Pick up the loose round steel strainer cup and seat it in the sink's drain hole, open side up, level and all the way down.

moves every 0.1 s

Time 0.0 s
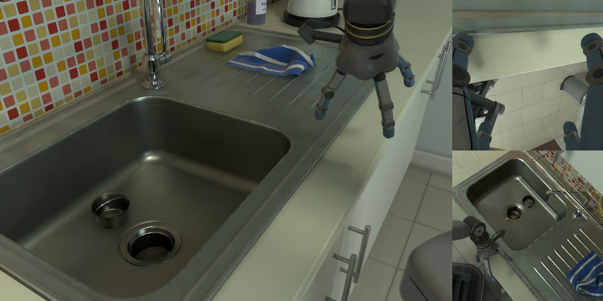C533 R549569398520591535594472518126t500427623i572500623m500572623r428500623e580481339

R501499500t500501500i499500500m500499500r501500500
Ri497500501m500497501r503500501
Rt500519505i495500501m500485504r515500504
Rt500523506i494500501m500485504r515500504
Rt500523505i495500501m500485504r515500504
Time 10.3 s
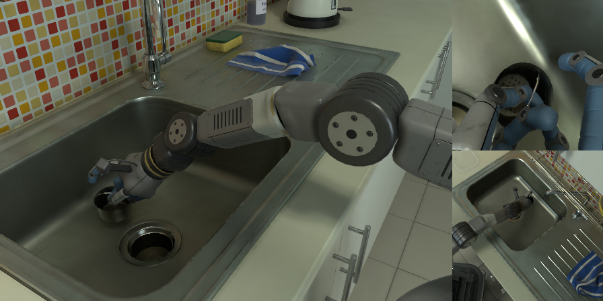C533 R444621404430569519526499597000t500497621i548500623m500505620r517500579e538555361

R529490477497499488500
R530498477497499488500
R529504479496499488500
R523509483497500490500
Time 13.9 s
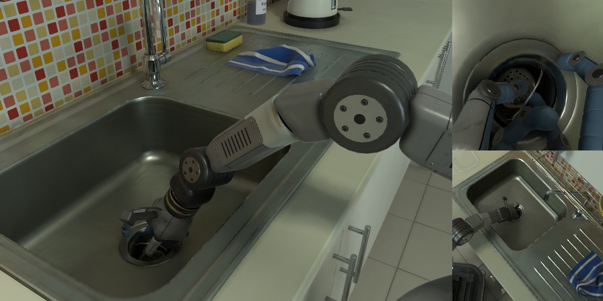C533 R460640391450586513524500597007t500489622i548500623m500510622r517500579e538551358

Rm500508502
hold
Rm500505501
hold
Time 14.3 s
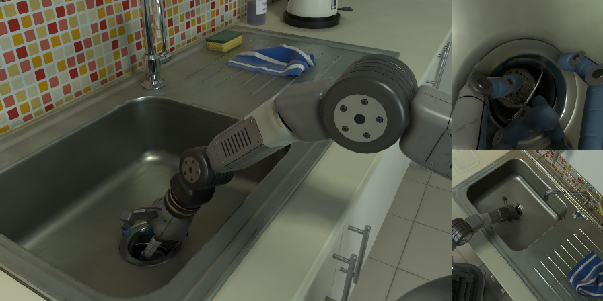C533 R460640391450586513524500597021t500482623i548500623m500517623r517500579e538551358

hold
R501494499t500484500i486500500m500517500r474500535
R501487499500499501500t500473500i498500500m500529500r439500544
R502478499t500465500i512500500m500538500r428500538
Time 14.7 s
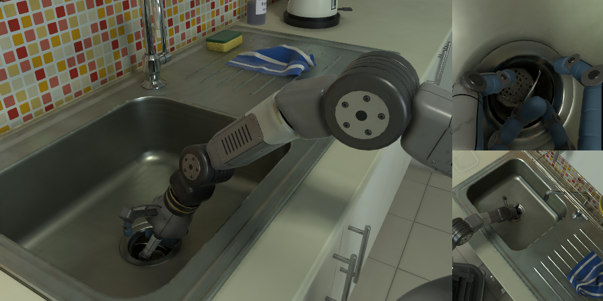C533 R460638391450585512524500597046t500469624i541500623m500529624r501500607e538549358

R503470499t500461500i529500500m500541500r430500517
R505463498t500468499i527500500m500532499r444500502
R506456498t500480498i518500499r462500495
R507453498t500493499r477500493
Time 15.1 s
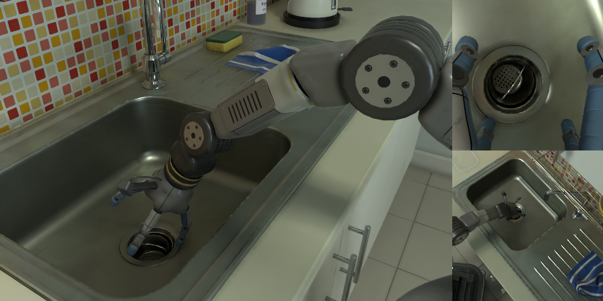C533 R462622391449585512523500597126t500429624i571500624m500570624r429500624e542538356

R507452498r496500498
R508453498r503500502
R509455498r505500503
R508461498r504500502
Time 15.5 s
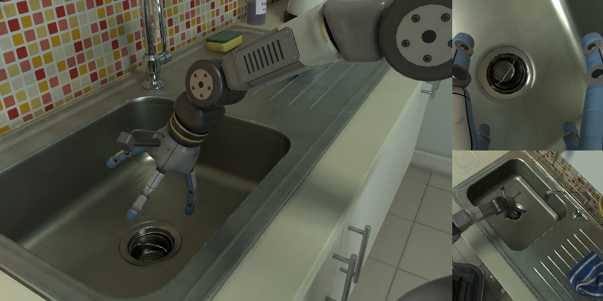C533 R465602390449585512523500597126t500427624i573500623m500573623r425500622e549526352

R506469498
R504478498
R503486499
R503493499
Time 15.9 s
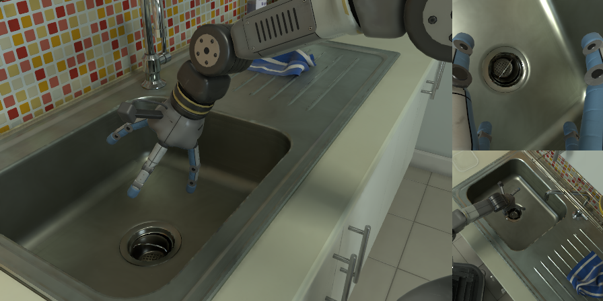C533 R467593390449585512523500597126t500427624i573500623m500573623r428500623e552522351

hold
R501498499
hold
hold
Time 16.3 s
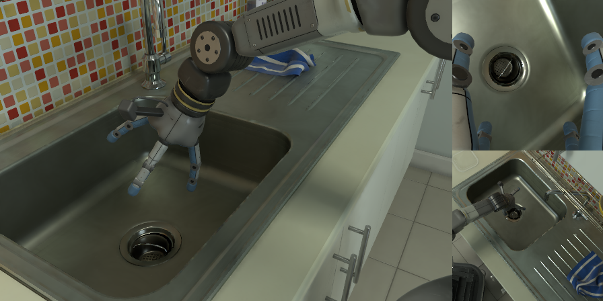C533 R467592390449585512523500597126t500427624i573500623m500573623r428500623e552522350

hold
hold
hold
hold
